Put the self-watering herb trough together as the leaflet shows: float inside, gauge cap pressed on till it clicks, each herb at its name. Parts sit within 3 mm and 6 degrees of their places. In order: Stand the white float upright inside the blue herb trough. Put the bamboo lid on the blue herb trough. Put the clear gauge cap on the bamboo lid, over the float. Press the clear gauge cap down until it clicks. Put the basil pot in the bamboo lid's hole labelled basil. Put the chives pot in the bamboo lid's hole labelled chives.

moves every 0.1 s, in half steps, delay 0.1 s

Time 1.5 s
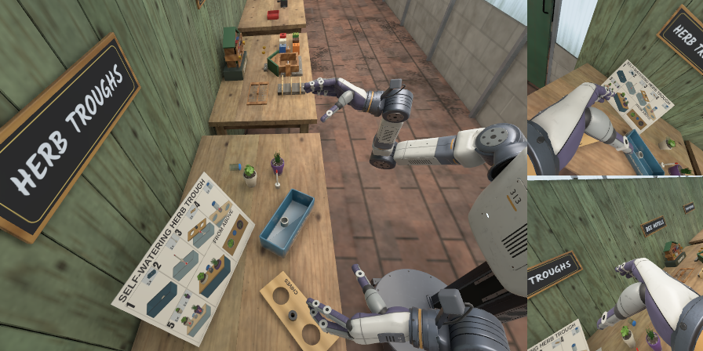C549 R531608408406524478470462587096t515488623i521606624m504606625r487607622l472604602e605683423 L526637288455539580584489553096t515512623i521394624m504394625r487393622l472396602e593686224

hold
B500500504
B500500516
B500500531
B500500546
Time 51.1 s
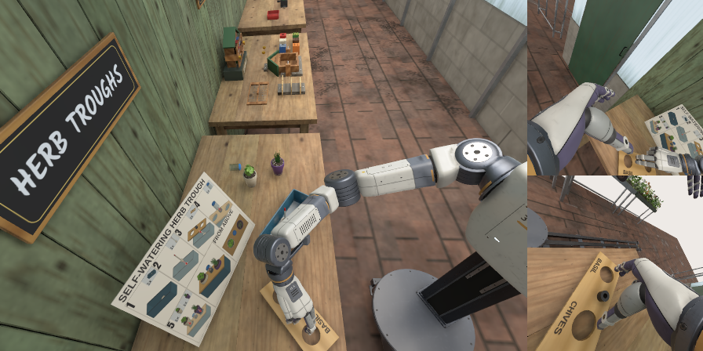C549 R507696292489599491560500420096t515488623i524605624m506604625r490540566l478539559e550663370 L555637226423539550550489586096t515512623i521394624m504394625r487393622l472396602e644686200

R500514500500498500500t500502500i500497501m500499500
R500530500t500510503i500493502m500493501r500500499
R500546500t500503501i500498501m500497500r500501500
R500550500r500500501
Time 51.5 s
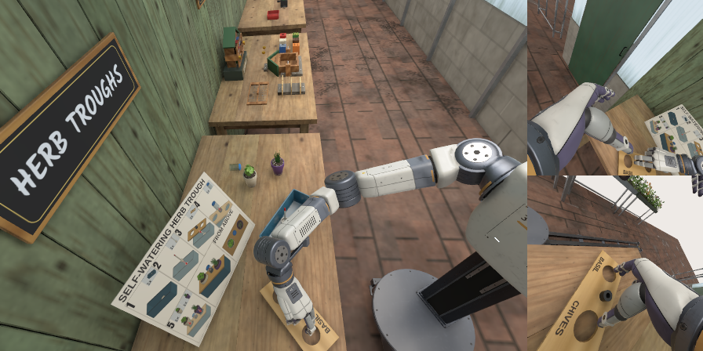C549 R507700292489599491561500421094t515493624i524601626m506602626r490540566l478539559e550664369 L555637226423539550550489586096t515512623i521394624m504394625r487393622l472396602e644686200

R500548500r500500501
R500540500t500504500i500496500m500495500
R500530500i500496500m500495500
R500522500t500505500i500496500m500495500
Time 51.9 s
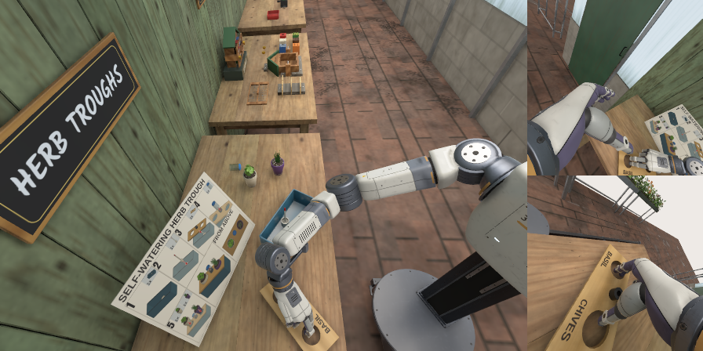C549 R507710292489599491561500421090t515494625i524600626m506600625r490540566l478539559e552667369 L555637226423539550550489586096t515512623i521394624m504394625r487393622l472396602e644686200

R500510500t500504500i500496500m500495500
Rt500504500i500495500m500495500
Rt500504500m500495500
Rt500504500i500496500m500495500
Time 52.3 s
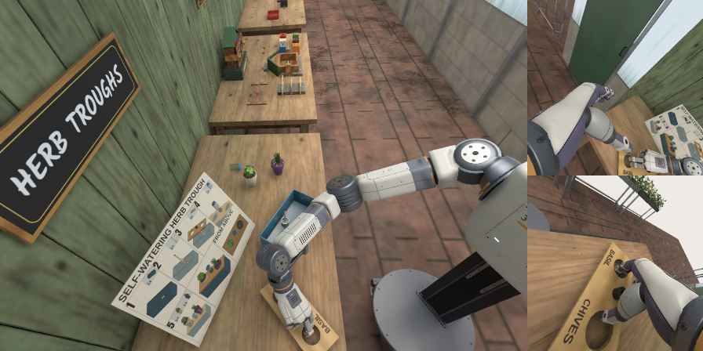C549 R507711292489599491561500421079t515499625i524594626m506594625r490540566l478539559e552669368 L555637226423539550550489586096t515512623i521394624m504394625r487393622l472396602e644686200

Rt500499500i500496500m500495500
Ri500496500m501500500
R500496500t500508501i500498500m500498500r500500499
R500480500500502500500t501522500i499495500m500493499r500500497l500500498
R501458503500506500500t501532498i499489500m500487498
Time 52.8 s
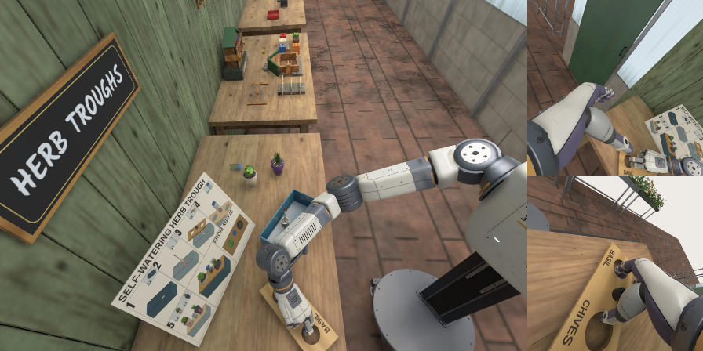C549 R507711292489599491561500421077t515499624i524591625m506592625r490540566l478539559e552669368 L555637226423539550550489586096t515512623i521394624m504394625r487393622l472396602e644686200

R499428515500516500500t501531498i499486501m500485499r500500497l501500497e493476534
R501410530500526500500t501530497i499484500m500483498r500500497e495470555
R500406551500534500500r500500497l501501498
R501418568500540500500r500500497l501501498
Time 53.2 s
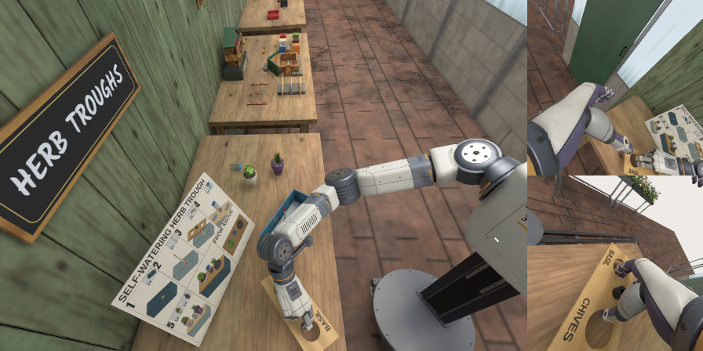C549 R507699295488599493552500415074t515503625i524592625m507592625r490540562l479540556e551664375 L555637226423539550550489586096t515512623i521394624m504394625r487393622l472396602e644686200

R499432582498542499500r500500497l500500498
R499444588498544499500l500500498
R500456592500544500500r500501497l500500498
R499462594500544500500
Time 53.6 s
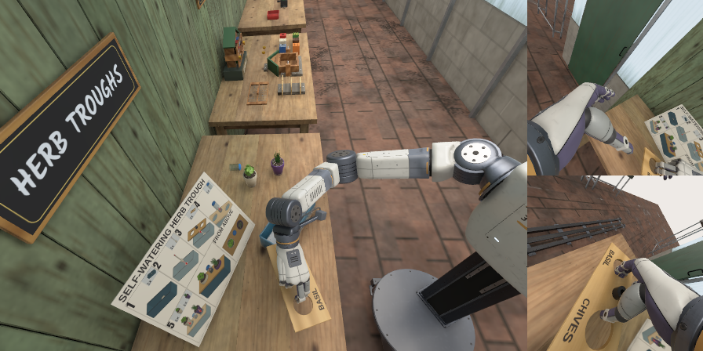C549 R507684310486599496525499403074t515503625i524591625m507591625r490540559l479540554e555661393 L555637226423539550550489586096t515512623i521394624m504394625r487393622l472396602e644686200

R498468596501544498500l500501498
R499472594501544498500
R498474596500546500500r500501499e551464584
R500474599500544500500e556460581
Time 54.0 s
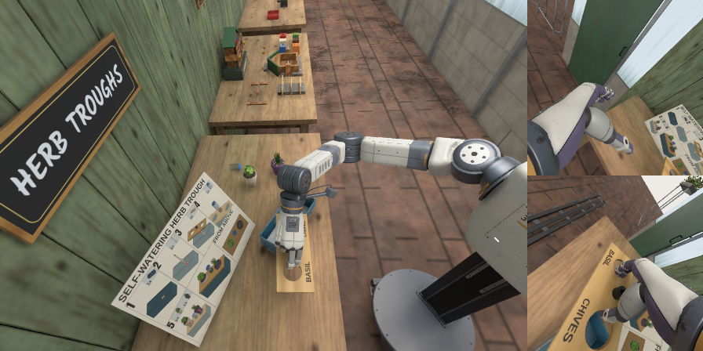C549 R507677330486599501493500400074t515503625i524591625m507591625r490541557l478541551e563656411 L555637226423539550550489586096t515512623i521394624m504394625r487393622l472396602e644686200

R501476601500542500500e556454573
R498480602501540498500r499502499l500501500
R499490601501538498500
R498504592500534500500
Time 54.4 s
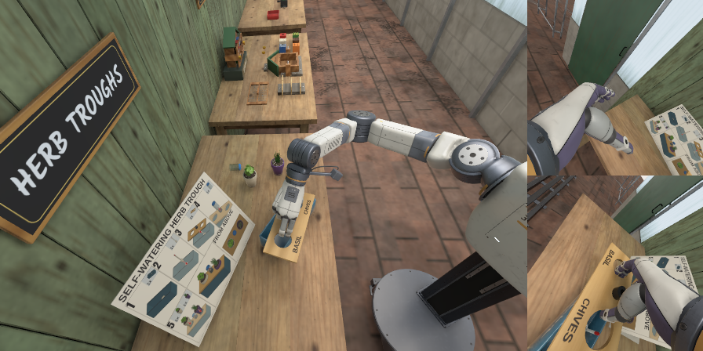C549 R506672351487599505463500407074t515503625i524591625m507591625r490542556l478541551e575647427 L555637226423539550550489586096t515512623i521394624m504394625r487393622l472396602e644686200

R499526569500526500500
R499542542500518500500
R501544517500510500500
R500534506
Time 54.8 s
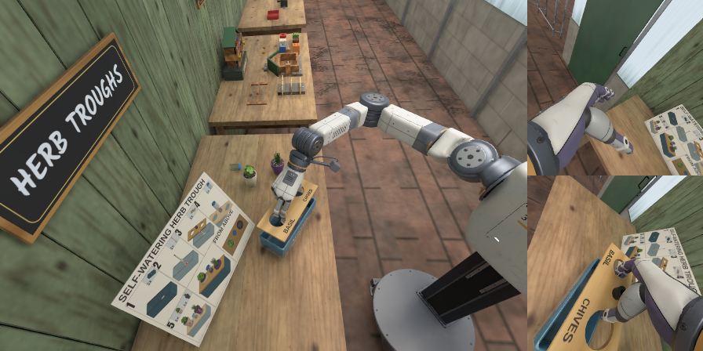C549 R506676366488599507445499416074t515503625i524591625m507591625r490543556l478542551e585639436 L556637226423539550550489586096t515512623i521394624m504394625r487393622l472396602e644686200

R500516500
hold
hold
hold
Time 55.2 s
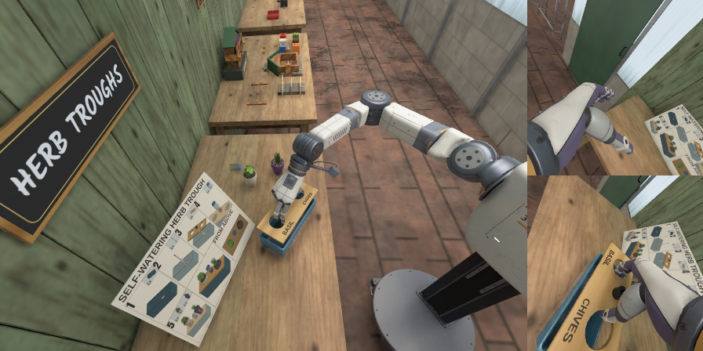C549 R506681367488599507444499417074t515503625i524591625m507591625r490543556l478542551e587638436 L555637226423539550550489586096t515512623i521394624m504394625r487393622l472396602e644686200

hold
R500502500501502498500
R500504500499502497500
R499506502496500494500
R499506502496500494500
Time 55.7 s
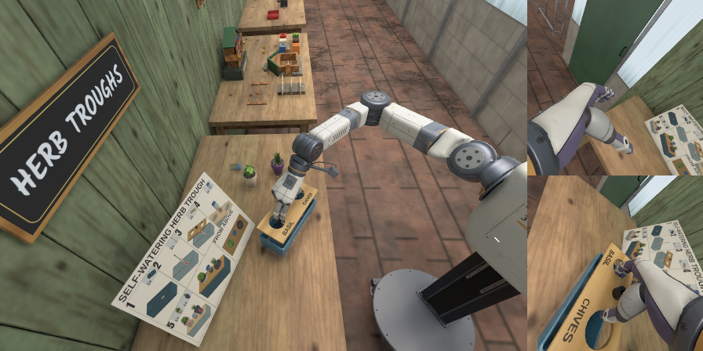C549 R506682367490599507443500418074t515503625i524591625m507591625r490543556l478542551e586638436 L555637226423539550550489586096t515512623i521394624m504394625r487393622l472396602e644686200

R497506501497500495500
R500508500
R500510500
R500512500
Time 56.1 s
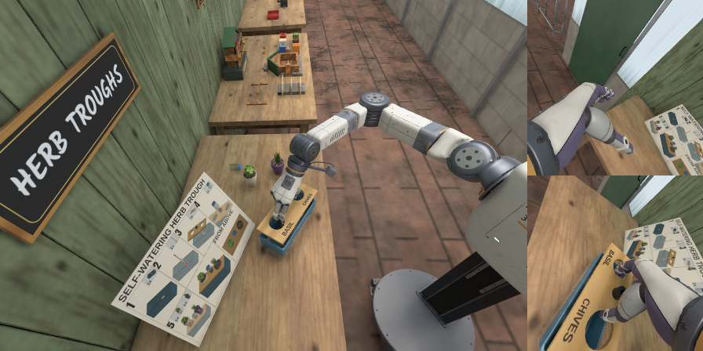C549 R506683367493600505443500418074t515503625i524591625m507591625r490543556l478542551e586639436 L555637226423539550550489586096t515512623i521394624m504394625r487393622l472396602e644686200

R500512500
R500512500
R500510500
R500510500
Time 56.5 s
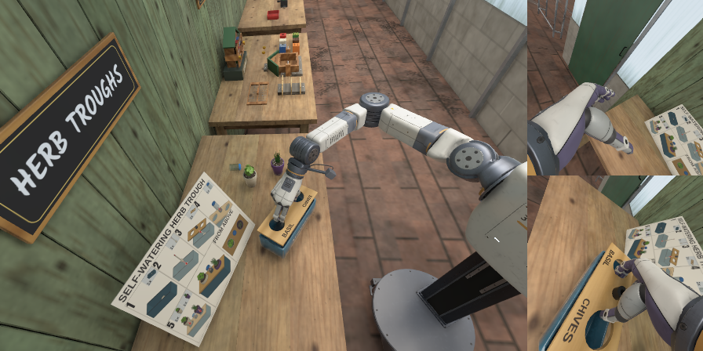C549 R506686367493600505443500418074t515503625i524591625m507591625r490543556l478542551e586639436 L555637226423539550550489586096t515512623i521394624m504394625r487393622l472396602e644686200

R500510500
R500510500
R500510500t500530497i500485500
R500512500
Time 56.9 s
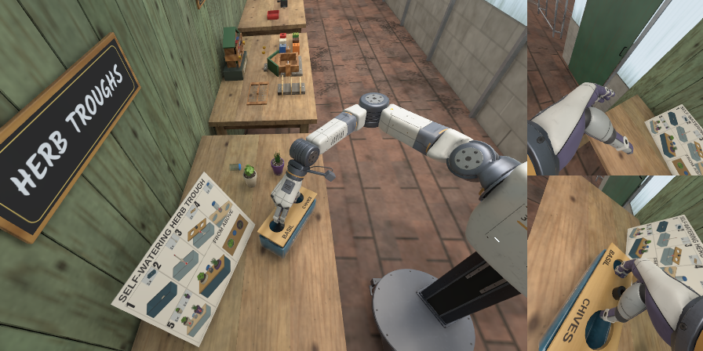C549 R506688367493600505443500418074t515503625i524591625m507591625r490543556l478542551e586640436 L555637226423539550550489586096t515512623i521394624m504394625r487393622l472396602e644686200

R500512500
R502512501
R502510501
R500510500
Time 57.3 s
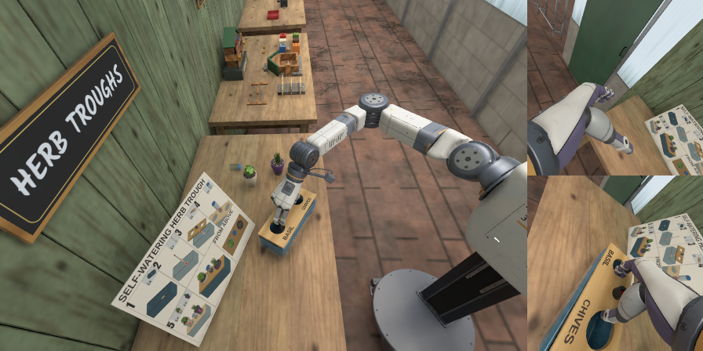C549 R506691367493600505443500418074t514503624i525591625m507591625r490543556l478542551e586640436 L555637226423539550550489586096t515512623i521394624m504394625r487393622l472396602e644686200

R500510500
R500512500t503530498
R500512500
R500510500
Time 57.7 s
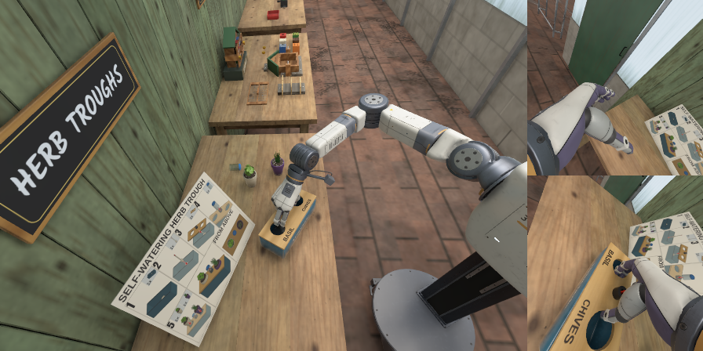C549 R506693367493600505443500418074t514502624i525591625m507591625r490543556l478542551e586641436 L555637226423539550550489586096t515512623i521394624m504394625r487393622l472396602e644686200

R500508500
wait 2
R500502500t501523499i499489500m499488499
Rt500508500i500496500m500496500
Rt500499500i500501500m500501500
Rt500497500i500503500m500503500
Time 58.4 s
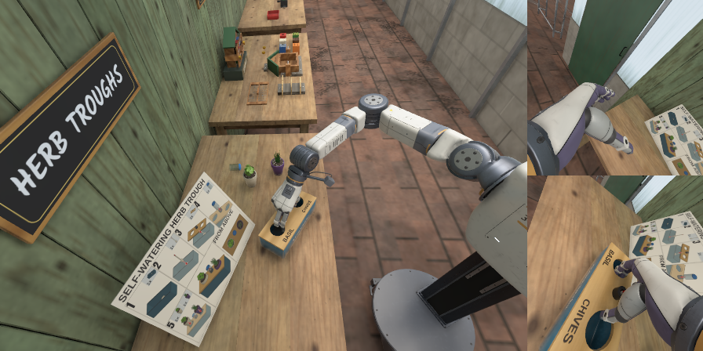C549 R506694367492600505443500418075t515502624i524591625m507591625r490543556l478542551e586641436 L555637226423539550550489586096t515512623i521394624m504394625r487393622l472396602e644686200

Rt500496500i500505500m500505500
Rt500493500i500508500m500508500r500498504l501498503
Rt500495500i499505500m500505500r500499503l500499503
Rt500498500r500498507l500499504
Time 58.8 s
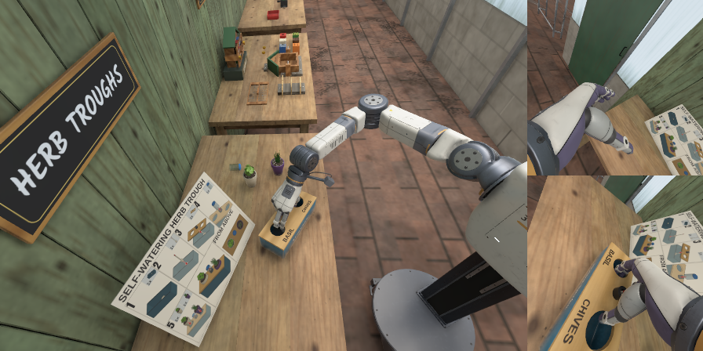C549 R506695367493600505443500418089t515495624i525599625m507598625r490542558l478541553e586641436 L555637226423539550550489586096t515512623i521394624m504394625r487393622l472396602e644686200

R500496500t500498500i499503500m499503500r500500504l500499502
R500480500i500503500r500500504l501498504
R500456500498504499500t500506500i500494500m500493500r500499504l501498504
R496424505497516497500t500513500i500487500m500488500l501499504
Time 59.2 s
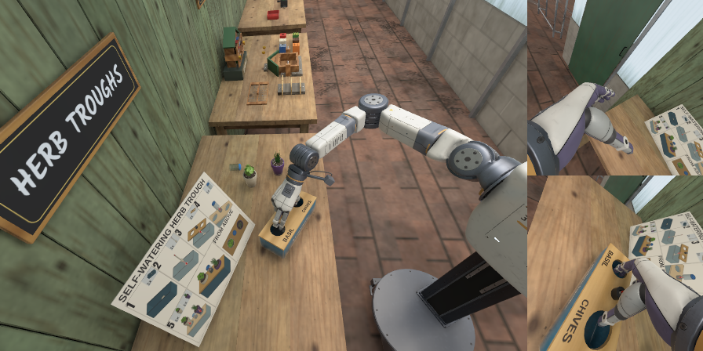C549 R506692367493600505443500418095t515492624i524602625m506602625r490541563l478539557e586641436 L555637226423539550550489586096t515512623i521394624m504394625r487393622l472396602e644686200

R489404513496530494500m500488500
R474404534494540492500t500511500i500489500m500488500
R461418555492546491500t500503500i500498500m500498500
R452438571490548493500t501513500i500493500m500494500r500500498l500501498
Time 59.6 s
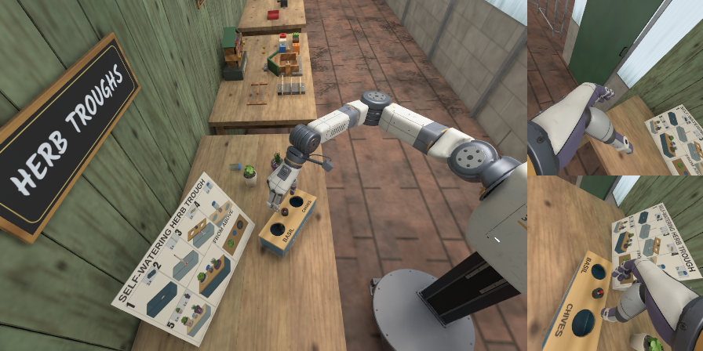C549 R503674372498600502426500433064t515507624i524587625m506586625r490540566l479539560e586638436 L555637226423539550550489586096t515512623i521394624m504394625r487393622l472396602e644686200

R445454579490552493500t500504500r501500500l500501500
R444470581489552494500t500503500r500500501
R444478581489552496500t500509499i500495500m500494499r500501500l501500500
R446486581489552496500t500499500i500499500m500499500r499500500l500499500
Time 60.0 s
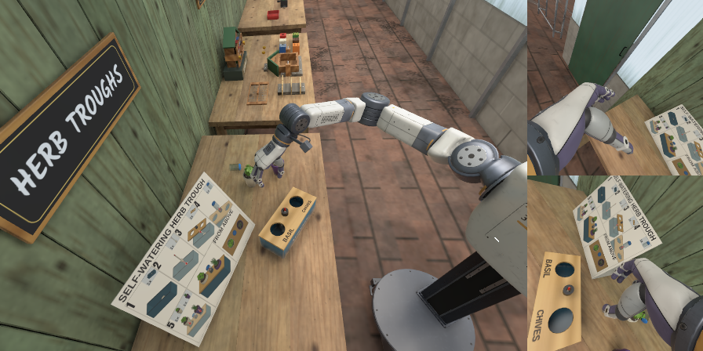C549 R492665388502600494407500464054t515513624i524582625m506582625r490540566l478540559e585638435 L555637226423539550550489586096t515512623i521394624m504394625r487393622l472396602e644686200

R446492581488554498500t500498500
R447498580488554498500
R447498580487554500500i500501500
R448502578487554502500r501500500e481502488
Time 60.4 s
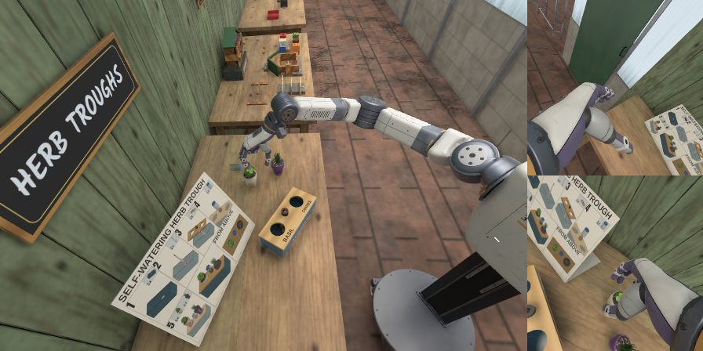C549 R481663404500599484400500502053t515513624i524581625m506581625r490540566l478539559e582640433 L555637226423539550550489586096t515512623i521394624m504394625r487393622l472396602e644686200

R449506580489554503500e482502486
R449512580488554505500e475508481
R449518580489554507500e474518477
R449526578489554507500e471516474
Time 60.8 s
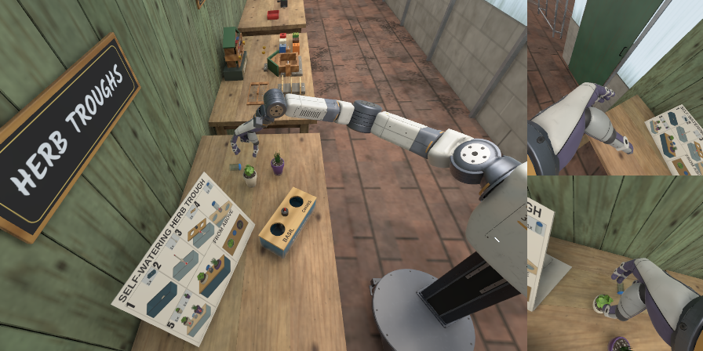C549 R470664420490597476408501539054t515512624i524581625m506581625r490540566l478539559e577641430 L555637226423539550550489586096t515512623i521394624m504394625r487393622l472396602e644686200

R450538576491554508500
R451550573491552508500
R455566567493550510500
R464578552494546511500
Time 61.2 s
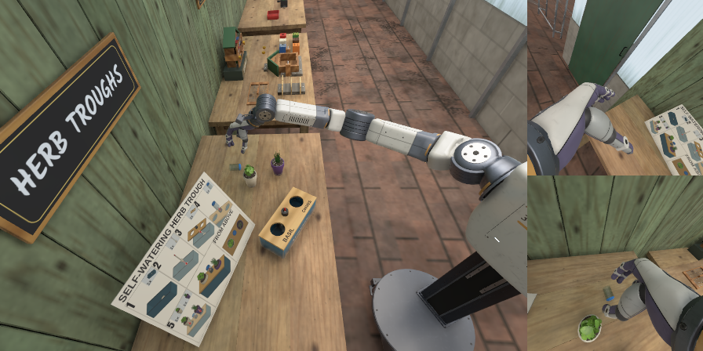C549 R459673436476594474429501571054t515512624i524581625m506581625r491540566l478539559e571645423 L555637226423539550550489586096t515512623i521394624m504394625r487393622l472396602e644686200

R475586538497542510500
R484582522498534508500
R493572510498526506500
R497552503499514504500
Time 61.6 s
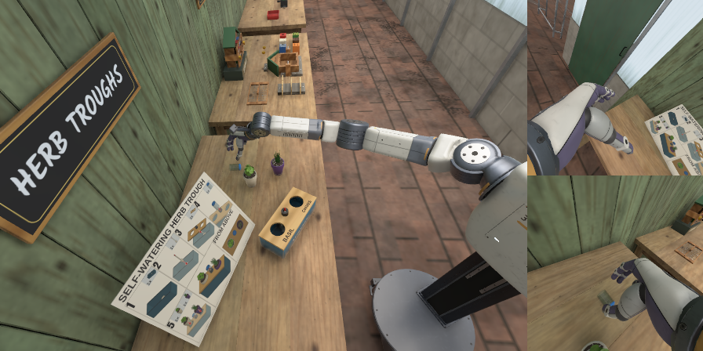C549 R454689443464591479451500587054t515512624i524581625m506581625r491540566l478539559e566650417 L555637226423539550550489586096t515512623i521394624m504394625r487393622l472396602e644686200

R500536500499508502500
R500516500
hold
hold
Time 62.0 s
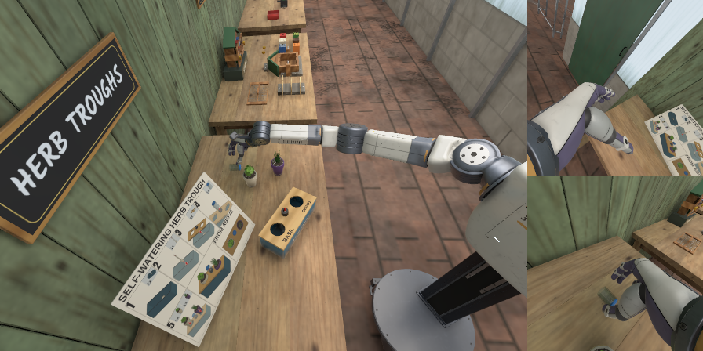C549 R454696444462590481456500590054t515512624i524581625m506581625r491540566l478539559e566653416 L555637226423539550550489586096t515512623i521394624m504394625r487393622l472396602e644686200

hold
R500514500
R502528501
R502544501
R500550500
